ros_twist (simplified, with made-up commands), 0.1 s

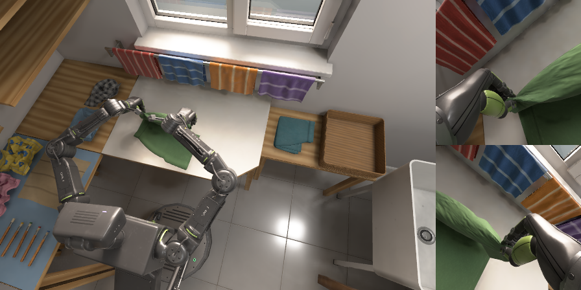R 572 -76 979, 1 1 -100, 100 0 1, 0, tips 17 32 123, 21 45 124, 5 43 123, -12 47 122, -27 49 109. L 628 215 896, 0 0 -100, -100 0 0, 0, tips 17 -35 124, 22 -50 126, 3 -47 125, -12 -47 122, -28 -49 109. Base. Camera 139 -409 1887, 36 16 -92, 25 -97 -7

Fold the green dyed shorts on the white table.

right_twist: {linear: {x: 0.003, y: -0.002, z: -0.002}, angular: {x: 0.00, y: 0.00, z: 0.00}}
right_gripper: {position: 0.000}
right_thumb: {thumb_x: 0.000, thumb_y: 0.000, thumb_z: 0.000}
right_index: {index_x: 0.000, index_y: 0.000, index_z: 0.000}
right_middle: {middle_x: 0.000, middle_y: 0.000, middle_z: 0.000}
right_ring: {ring_x: 0.000, ring_y: 0.000, ring_z: 0.000}
right_little: {little_x: 0.000, little_y: 0.000, little_z: 0.000}
left_twist: {linear: {x: 0.000, y: 0.000, z: 0.000}, angular: {x: 0.00, y: 0.00, z: 0.00}}
left_gripper: {position: 0.000}
left_thumb: {thumb_x: 0.000, thumb_y: 0.000, thumb_z: 0.000}
left_index: {index_x: 0.000, index_y: 0.000, index_z: 0.000}
left_middle: {middle_x: 0.000, middle_y: 0.000, middle_z: 0.000}
left_ring: {ring_x: 0.000, ring_y: 0.000, ring_z: 0.000}
left_little: {little_x: 0.000, little_y: 0.000, little_z: 0.000}
cmd_vel: {linear: {x: 0.000, y: 0.000}, angular: {z: 0.00}}
